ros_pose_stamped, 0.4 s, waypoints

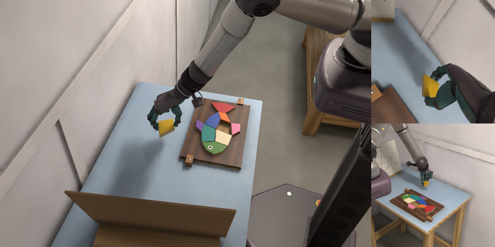R 570 182 77, 1 -1 -100, 86 51 0, 49, tips 14 15 124, 24 79 125, 6 79 125, -10 43 56, -22 42 51. Base. Camera 204 923 909, 26 -66 -71, -92 -38 1
pose: {position: {x: 0.5696, y: 0.1816, z: 0.0768}, orientation: {x: 0.496, y: 0.868, z: -0.002, w: 0.007}}
gripper: {position: 0.0488}
thumb: {thumb_x: 0.0145, thumb_y: 0.0154, thumb_z: 0.1242}
index: {index_x: 0.0240, index_y: 0.0792, index_z: 0.1254}
middle: {middle_x: 0.0061, middle_y: 0.0793, middle_z: 0.1251}
ring: {ring_x: -0.0101, ring_y: 0.0430, ring_z: 0.0559}
little: {little_x: -0.0219, little_y: 0.0421, little_z: 0.0506}
base: {forward: 0.0000, left: 0.0000, turn_left: 0.000}

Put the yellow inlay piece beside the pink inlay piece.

pose: {position: {x: 0.4602, y: 0.1098, z: 0.0765}, orientation: {x: 0.221, y: 0.975, z: 0.001, w: 0.001}}
gripper: {position: 0.0343}
thumb: {thumb_x: 0.0152, thumb_y: 0.0333, thumb_z: 0.1213}
index: {index_x: 0.0234, index_y: 0.0705, index_z: 0.1244}
middle: {middle_x: 0.0058, middle_y: 0.0702, middle_z: 0.1231}
ring: {ring_x: -0.0102, ring_y: 0.0433, ring_z: 0.0557}
little: {little_x: -0.0215, little_y: 0.0421, little_z: 0.0505}
base: {forward: 0.0000, left: -0.0001, turn_left: 0.000}
